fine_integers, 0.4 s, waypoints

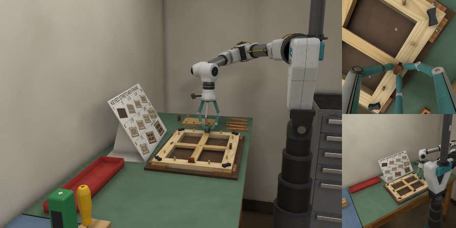R 417 -154 50, 0 9 -100, 2 -100 -9, 25, tips 0 -19 200, 16 10 200, -16 10 200. Base. Camera 163 1333 556, 28 -92 -27, -96 -28 -2
41688,-15446,5045,-30549,-328,-41,2531,0,-1920,19952,1623,1013,19993,-1622,958,19954,0,0,0

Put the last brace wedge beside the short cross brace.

44449,-18689,8720,-30500,2722,-184,2742,0,-1978,19927,1725,1015,19991,-1721,1058,19954,-1,-17,-1
